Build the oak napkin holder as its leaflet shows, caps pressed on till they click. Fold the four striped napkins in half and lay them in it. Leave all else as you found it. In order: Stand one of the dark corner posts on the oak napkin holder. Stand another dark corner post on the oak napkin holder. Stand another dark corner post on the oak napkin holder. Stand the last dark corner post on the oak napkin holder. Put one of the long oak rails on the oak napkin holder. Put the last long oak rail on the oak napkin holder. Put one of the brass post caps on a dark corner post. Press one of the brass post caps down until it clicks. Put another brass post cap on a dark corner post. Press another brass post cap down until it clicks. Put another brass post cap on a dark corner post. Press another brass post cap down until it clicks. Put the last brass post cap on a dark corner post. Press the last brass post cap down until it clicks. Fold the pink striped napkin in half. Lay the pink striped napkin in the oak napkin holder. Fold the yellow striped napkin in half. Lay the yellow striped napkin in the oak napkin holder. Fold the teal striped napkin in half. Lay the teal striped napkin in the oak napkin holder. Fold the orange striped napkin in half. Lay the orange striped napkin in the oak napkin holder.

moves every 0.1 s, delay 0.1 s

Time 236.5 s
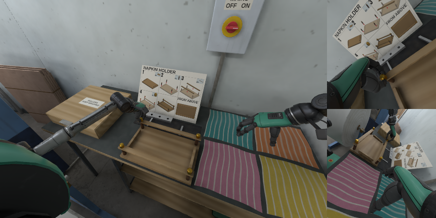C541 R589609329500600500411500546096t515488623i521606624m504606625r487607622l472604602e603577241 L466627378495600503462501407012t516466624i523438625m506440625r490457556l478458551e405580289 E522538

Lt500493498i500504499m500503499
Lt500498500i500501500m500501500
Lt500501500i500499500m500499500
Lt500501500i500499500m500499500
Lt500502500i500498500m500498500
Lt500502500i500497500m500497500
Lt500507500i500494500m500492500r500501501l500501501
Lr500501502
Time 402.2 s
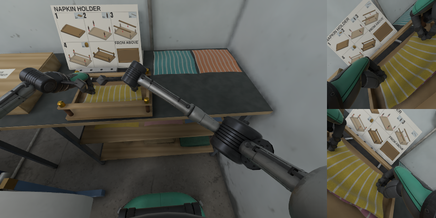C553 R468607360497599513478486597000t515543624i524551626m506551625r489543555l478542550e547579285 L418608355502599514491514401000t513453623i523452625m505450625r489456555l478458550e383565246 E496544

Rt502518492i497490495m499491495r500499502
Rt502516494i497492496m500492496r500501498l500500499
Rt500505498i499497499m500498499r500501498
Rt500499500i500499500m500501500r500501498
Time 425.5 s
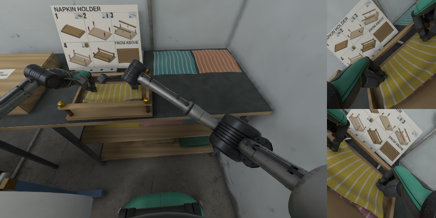C553 R467607362497599513478486597000t515548622i524551626m505547624r490543556l478542551e546578286 L418608359502599513491513401000t515453623i525453625m506450625r490457556l478458551e385566249 E496544

R500487496499500500500 L500487496500500501500
R500483494498499499500t502513494i497490495m500494496 L501484493498500501500
R501481491498499499500t500505498i499494498m500498499r500501498l500501498 L501481491497500500500t501498499i498500499m500502498
R501480490497499499500t499497500i500498499m500501501 L501480489497501500500t501502500i499498500m499500500r500501501l501500501
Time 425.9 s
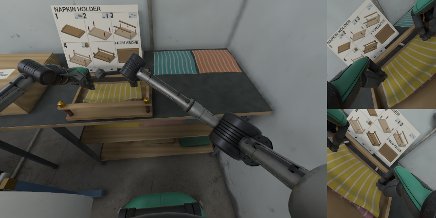C553 R467602361497599512478488597000t515548622i524551626m505547624r490543556l478542551e546577287 L418603358501599513491513401000t515452623i525453625m506450625r490457556l478458551e384564249 E496544

R501480490i500498500m500502501r500500501l501499501e501493506 L501479489497501500500t501504500i500498500m500499500r500502504l501501503
R500479490497499499500t499497500r500499503l501498503 L501480489497501500500t501501500r500502505l501502504
R501483492r500498504l501498504 L501483491t501499499m500501500r500501504
R501488495498500500500i499498499r500499503 L501488493498501500500
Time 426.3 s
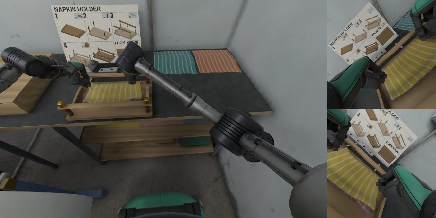C553 R468594356498600509477491597000t516546622i525552626m505549625r490543556l478542551e546574289 L419594353501600509490509401000t514456623i524452625m506449625r490459559l478459554e382560248 E496544

R501494497r500499502l501499502 Lt501499499
R500497499499500500500r500500502 L500498499
Rt499499500 Lt501500500
Ri500501500m499502501l500500501 Lr500500499
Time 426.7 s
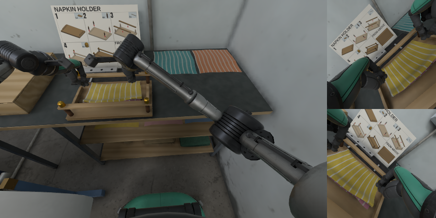C553 R468590355498600507477493597000t515545622i525550625m505549624r490542560l479540554e546573289 L419591351501600507489507401000t514456622i524452625m505450625r490459561l479460555e381559248 E496544

L500499500i501498501
Rt499499499 Lt500500499
R500500499t499498500i501503501 L500500500i502496501m499499500
R501502498499500500500t499494501i502506502m500506502r500499501l500500501 L500502498499499501500t500505500i502493501m500495500r500500501l500500501
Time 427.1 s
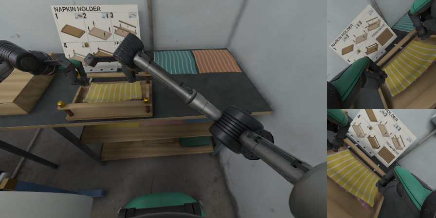C553 R468590355498600507477493597000t515545622i524550625m504549624r490542560l479540555e546573290 L419591351501600507489507401000t515456622i525451625m505450625r490459560l479460555e381559248 E496544

R502505497497501499500t499487501i502512502m499513502r500498503l500500502 L500505496497499501500t500512501i502488501m500488501r500500502l500500502
R503509495495502499500t499482501i502516501m499517501r500498504 L500508494495498500500t500517501i501484501m500484501
R504511493494503499500t500486501i500513500m501513500l500500502 L499510492494497500500t500514501i501488500m500488501r500500502l500500502
R504512492494503499500t500493501r500500502l500500502 L499512491494497501500t500508501i500492499r500500502
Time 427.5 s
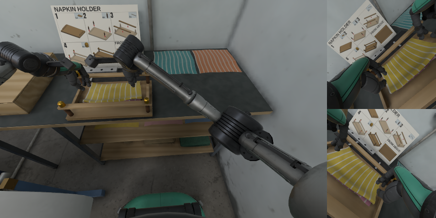C553 R469593353499600502478498598016t514531623i526561628m503563626r490540564l478540557e545574289 L419594350501600502491502400016t515469623i526439627m505437626r490459562l478460557e381559248 E496544

R504512492494503499500i498503499m502502500r500500502 L500512491494497501500t500502501i499497500m501499500r500500502l500500502
R504512492494503498500t501500501i499500499 L500512491494498500500r500500502
R504512493494502498500i499499499m501499500l501499501 L500511492494498500500i498500499m501501499l501500501
R503511495t501501500 L499510495t500499500i499500499r500501501
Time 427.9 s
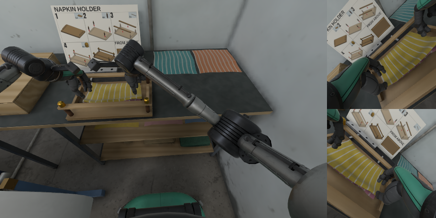C553 R470598350501600494483507598025t514526624i525566626m505567626r490540566l478540558e545575288 L419599346500600494495494400025t515473624i525434626m506434626r490459565l478460559e382560248 E496544

R502509497r500501500 L500508497r500501501l501501501
R501507499t500501500i499500500 L500508498t500499501i499500500
R500507499m500499499 L501507498
R500508499 L500507499
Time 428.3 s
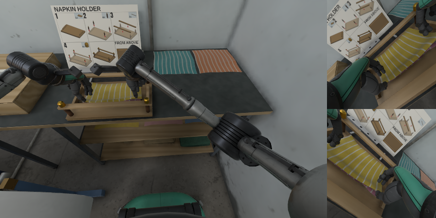C553 R471601348502600491483509598023t515527624i524566626m506566626r490540566l479539559e545577287 L419602344500600492496492400023t515473624i524434625m506434625r490460566l479461560e382561247 E496544

R500508499t500501500 L500507500
R500507499 L500508499
R500507499 L501508499
R500506499 L500506499
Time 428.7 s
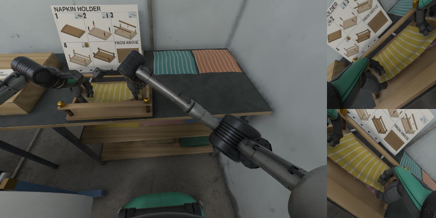C553 R471605348502600491483509598022t515528624i524566626m506565625r490540566l479539559e545578286 L419605344500600492496492400023t515472625i524434625m506434625r490460566l479461560e382562247 E496544

R500504499 L500504499
R500502500
hold
hold
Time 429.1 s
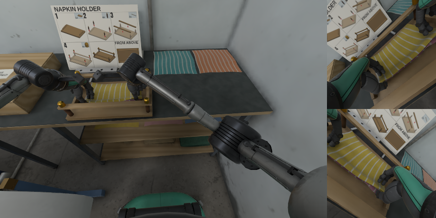C553 R471607348502600491483509598022t515528624i524566626m506565625r490540566l479539559e546579285 L419607344500600492496492400023t515472625i524434625m506434625r490460566l479461560e382562246 E496544

L500500500
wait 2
R500500500504501501500t500501500i500496499m500498500 L501500501501500500500t500496500i500502500m500502500
R500500500508501502500t500504500i500493499m500495500 L501500502502500500500t500494500i500505500m500505500
R500501501 L501500502t500493500m500505500
R500501502503500500500i500495500m500495500 L500500503t500494500i500505500m500505500
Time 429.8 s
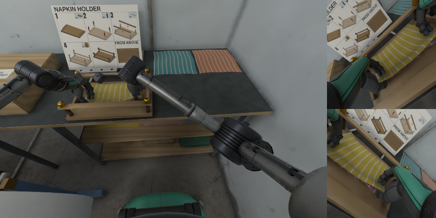C553 R471607348500600497484503599019t515529624i524563625m506563625r490540566l479539559e547580284 L419607344500600493496493400018t515469625i524436625m506436625r490460566l479461560e382562246 E496544

R499500504t500503500i500496500m500495500 L500499503t500494500i500505500m500505500
R499499503t500503500i500496500m500495500 L500499503t500494500i500505500m500505500
R500498503t500504500i500495500m500495500 L500499503t500494500i500506500m500506500
R500498502t500504500i500496500m500495500 L500499503t500493500i500506500m500506500
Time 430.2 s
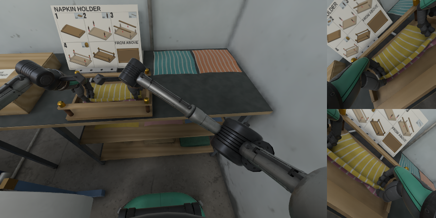C553 R471607350500600499484501599009t515533624i524557625m506557625r490540566l479539559e547580284 L419607345500600493496493400005t515463625i524442626m506442626r490460566l479461560e383563247 E496544

Rt500504500i500495500m500495500 L500498501t500493500i500506500m500506500
R500499500t500504500i500495500m500495500 L500498500t500492499i500507499m500507499
R501499500t500504500i500495500m500495500 Lt500496498i499508498m500508498
Rt500505500i500495499m500495500 Lt501486496i498506498m500505497
